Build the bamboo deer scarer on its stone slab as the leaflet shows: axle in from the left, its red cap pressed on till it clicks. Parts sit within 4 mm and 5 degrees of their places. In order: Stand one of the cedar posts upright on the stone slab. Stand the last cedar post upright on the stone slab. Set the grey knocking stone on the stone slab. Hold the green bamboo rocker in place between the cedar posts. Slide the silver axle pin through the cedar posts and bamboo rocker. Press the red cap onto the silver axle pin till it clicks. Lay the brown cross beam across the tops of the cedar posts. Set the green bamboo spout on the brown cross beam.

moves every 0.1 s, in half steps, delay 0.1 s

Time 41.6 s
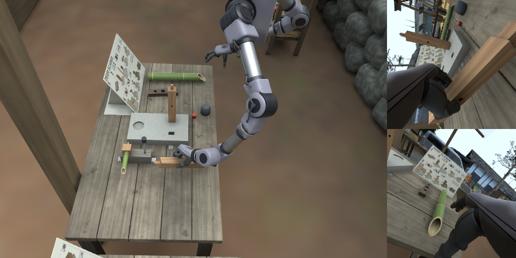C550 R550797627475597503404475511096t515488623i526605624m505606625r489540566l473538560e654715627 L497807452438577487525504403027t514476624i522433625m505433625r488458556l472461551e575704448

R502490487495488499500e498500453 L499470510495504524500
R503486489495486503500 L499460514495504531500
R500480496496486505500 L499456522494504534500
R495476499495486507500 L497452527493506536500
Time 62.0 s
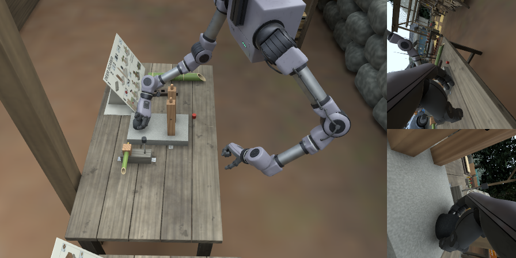C550 R443817520447583481534499406056t516510625i524581626m505581626r488543556l472540551e523745580 L553798449443582497505500400055t515488624i524419625m505418626r489459566l473462559e642711435

Rt499493500i501510500m500510500r500497507l500499505
Rt499493500i501510500m500510500r500498506l500499505
R503494501i501506500r500499504l500499504 L489496502
R505482501i500502500m500502500r500500503l500499503 L461486504500502500500
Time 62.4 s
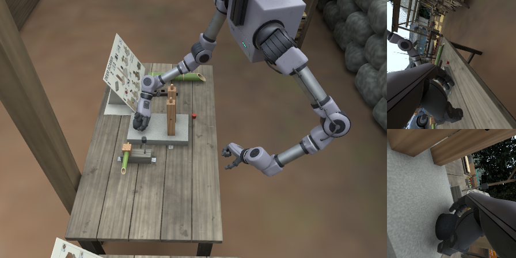C550 R443817520447583480534499406077t515501625i525594626m505593626r489540564l473539557e523745580 L553798449443582497506500400055t515488624i524419625m505418626r489459566l473462559e642711435

R509468504502500499500i500499500l500499502 L431474508
R513450506t500501500i500498500r500500501 L408466510500502500500
R520438514501502497500t500502500m500498500l500500501 L398462511
R525440532499506494500t500504500i500496500m500496500 L397462514500502500500
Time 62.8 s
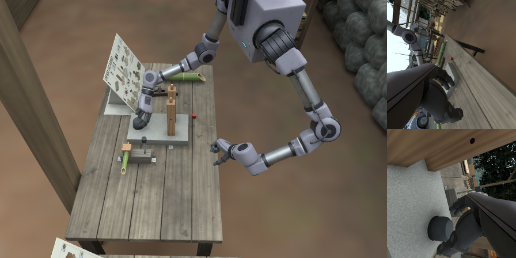C550 R445810520448583481534500406079t515500625i525594626m505593626r489540566l473537559e528746583 L540793450443582497504500400055t515488624i524419625m505418626r489459566l473462559e635718434

R530448552497510490500t500504500 L395462515500504500500
R532462574495510487500t500502500i500499500m500499499 L399462513
R535472591495512487500t500516500i500494500m500493499r500500498l500500498 L395460510503502501500
R534482598494510490500t500501500i500499500m500499500r500499500l500499500 L396462512
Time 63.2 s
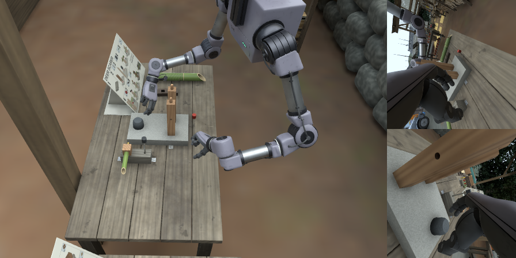C550 R453798534453587483527496404072t515504625i524591626m505590625r489540566l473538560e536748595 L514783453443582499502500400055t515488624i524419625m505418626r489459566l473462559e618731437

R535490600494510490500m500501500r500500501l500500501 L394462513500502500500
R533494601497508490500m500503500r500500501l500500501 L397462514
R531498600498508492500 L405464512500502500500
R531502600496508493500 L424472509
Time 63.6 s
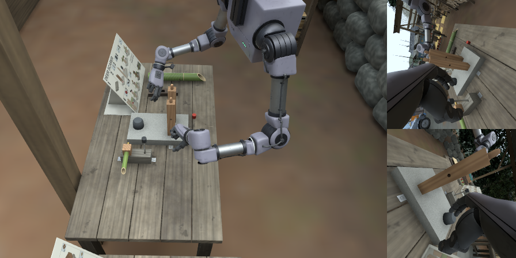C550 R461796556458589483519491402069t515505625i524589626m505589625r489540566l473538560e543744615 L491775456443582500501500400055t515488624i524419625m505418626r489459566l473462559e595741442

R533504601496506493500 L450482506
R533506601498506492500 L478492501
R532510602499506494500
R531512600499506494500
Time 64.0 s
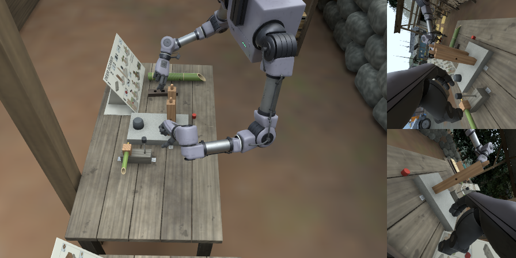C550 R467796575462591483514488402070t515505625i524589626m505589625r489540566l473538560e549734635 L482771457443582500500501400055t515488624i524419625m505418626r489459566l473462559e582743445

R531514600499506494500
R528516599500506496500 L501500502
R528518599498506497500
R530522598497506495500 L500500500
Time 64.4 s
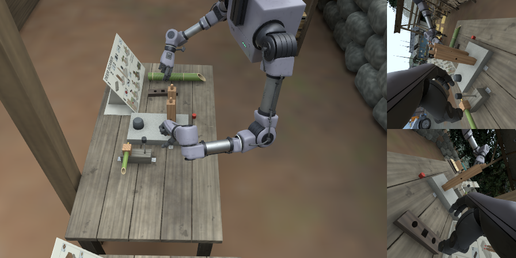C550 R474799597465592483510486402070t515505625i524589626m505589625r489540566l473538560e553723647 L482771457443582500500501400055t515488624i524419625m505418626r489459566l473462559e582743445

R529526597499506494500
R526534596500504496500
R522538585500504496500
R516540567
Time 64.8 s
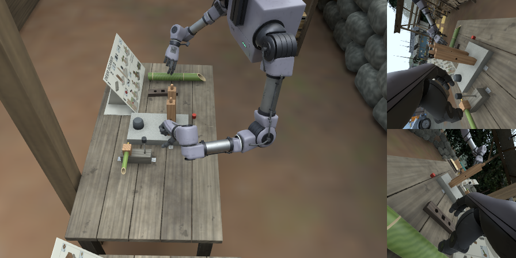C550 R481806622468593483505483402070t515505625i524589626m505589625r489540566l473538560e554717652 L482771457443582500500501400055t515488624i524419625m505418626r489459566l473462559e582743445

R510532541501502497500
R504516519 L500500500500502500500
L500500500
hold
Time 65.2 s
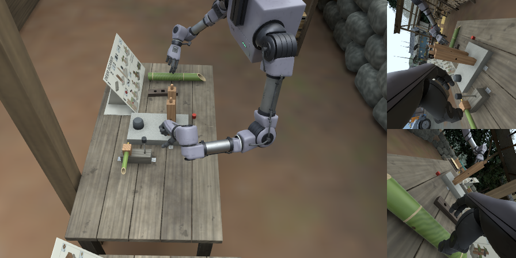C550 R483811629470594483503483402070t515505625i524589626m505589625r489540566l473538560e553720650 L482771457443582501499500400055t515488624i524419625m505418626r489459566l473462559e582743445

hold
hold
R497514499
R494530497
R490548494498500501500
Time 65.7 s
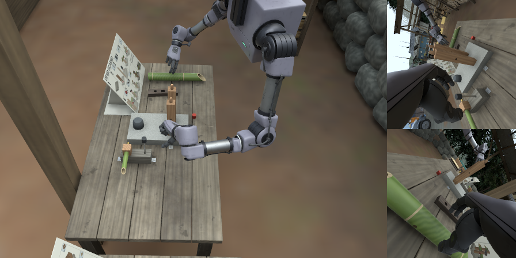C550 R483812630470594483503483401070t515505625i524589626m505589625r489540566l473538560e552721649 L482771457443582501499501400055t515488624i524419625m505418626r489459566l473462559e582743445

R488556495
R490550494
R493538495t500501500i500499500m500498500
R496524498t500505500i500496500m500495500
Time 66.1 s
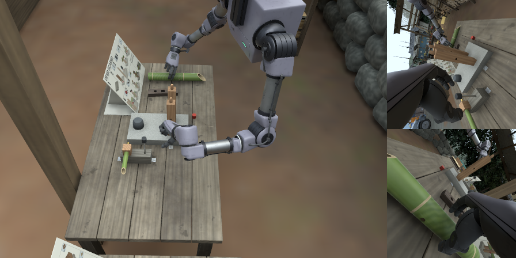C550 R480824628469593482503482402070t515505625i524589626m505589625r489540566l473538560e545730639 L482771457443582501499500400055t515488624i524419625m505418626r489459566l473462559e582743445

R499514498
R500506500i500496500m500495500
Rt500504500i500496500m500495500
Rt500504500i500496500m500495500
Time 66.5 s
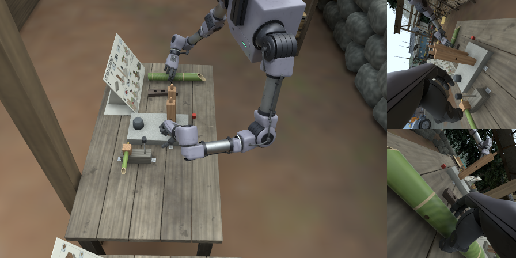C550 R480827628469594482503482402061t515509625i524586626m505584625r489540566l473538560e541732636 L482771457443582501499500400055t515488624i524419625m505418626r489459566l473462559e582743445

Rt500504500i500496500m500495500
Rt500504500i500495500m500495500
Rt500504500i500495500m500495500
Rt500499500i500495500m500495500
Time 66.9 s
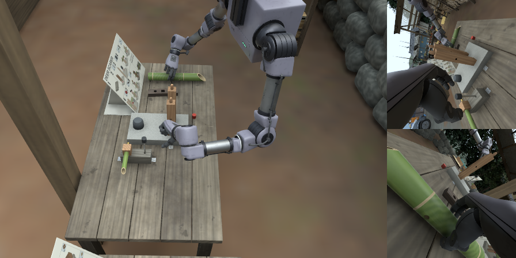C550 R480827628469594482503483402051t515513625i523580626m505578625r489540566l473538560e541732636 L482771457443582501499501400055t515488624i524419625m505418626r489459566l473462559e582743445

Ri500495500m500501500
Ri499494500m500501500
Ri499494500
Rt500510499i500495499m500494499
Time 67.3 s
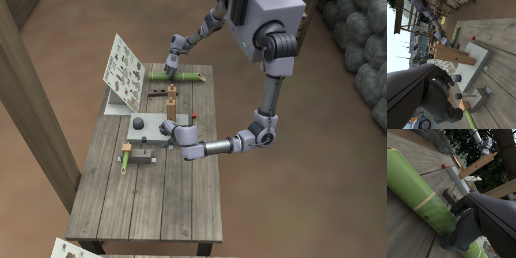C550 R480827628469594482503483402050t515511625i523575626m505578625r489540566l473538560e542732636 L482771457443582501499500400055t515488624i524419625m505418626r489459566l473462559e582743445

Rt502529495i499488497m500486496r500500497l500500498
Rt504545487i498481494m500479493 L495502503t500498500i500502500m500502500
Rt505547484i498477493m500479492r500500497l500500497 L473508521t500495500i500505500m500505500
R498496501t505547483i498475493m500477492r500500497 L448516542t500495500m500505500
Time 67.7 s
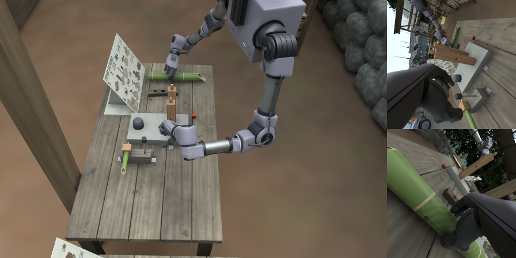C550 R480827628469594482503483402045t515514624i523573625m505574625r489540563l473538558e541732636 L481772458443582501499500400053t515487624i524419625m505419626r489459566l473462559e581743446

R498484504r500500497l500500498 L433520555t500495500i500504500m500504500
R498466501l500500498 L428524559498500501500t501489499i500505500m500505499r500500499
R500446496501500497500i498475492r500500497l500500498 L434534550t500500501i500501500m500501500r500501500
R498432485500500496500 L448538537t500497500i500503500m500503499
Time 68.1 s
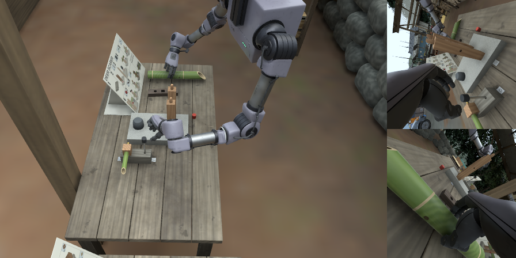C550 R480822628470594483503483402044t515515625i523573626m505574625r489540560l473538555e544730639 L466777469442582500499500400038t516479624i523425625m505425625r489459565l473462559e568745458

R497420467498502492500r500501497l500501498 L470526520t499504500i500499500m500499500r500500501
R494416450498502489500 L491508505
R495416436498500489500
R495420431499500491500r500501499l500501498 Lt500501500
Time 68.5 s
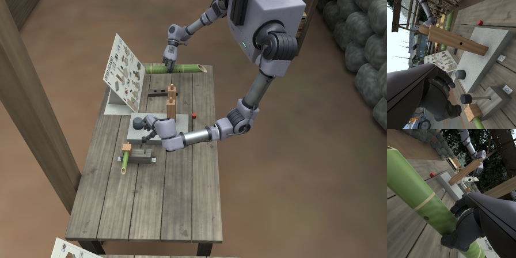C550 R479805620476596484501483401044t514515625i523573625m505574625r488541557l473538553e551720650 L461782473442582500499500400041t515481624i523425625m505425625r489460566l473462559e562745463

R493420428498502492500
R492426426498502492500
R492428423498500492500r500501499l500501499 L500500500
R492430423499500494500
